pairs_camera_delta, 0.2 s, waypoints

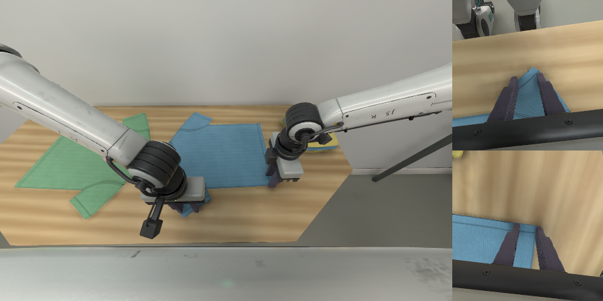R 151 96 509, 0 58 81, 3 81 -58, 31. L -113 173 453, 0 58 81, -100 2 -2, 37. Base. Head 0 54. Camera 1262, 0 -59 -81

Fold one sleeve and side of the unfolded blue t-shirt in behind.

R: position x=-1 y=+1 z=+2 rotation rx=-0.2 ry=-0.1 rz=+0.1 grip=+1 | L: position x=+0 y=+1 z=+2 rotation rx=-0.2 ry=-0.2 rz=+0.0 grip=+1 | base forward=+0 left=+0 turn_left=+0.0 | head pan=+0.1 tilt=+0.0
